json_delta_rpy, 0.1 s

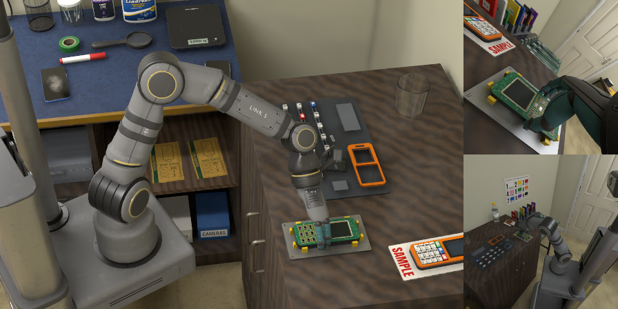R 406 -239 24, 12 -5 -99, -41 -91 0, 54, tips 11 5 104, 17 71 105, 3 72 104. Base. Camera -300 -1044 1305, 37 61 -70, 85 -53 -1

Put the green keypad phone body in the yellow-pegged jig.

{"arm": {"position": {"x": 0.2, "y": -0.1, "z": 2.0}, "grip": 0.48, "thumb": {"thumb_x": -0.1, "thumb_y": -4.4, "thumb_z": 2.8}, "index": {"index_x": 0.5, "index_y": 3.1, "index_z": 1.8}, "middle": {"middle_x": 0.3, "middle_y": 2.1, "middle_z": 0.7}}}
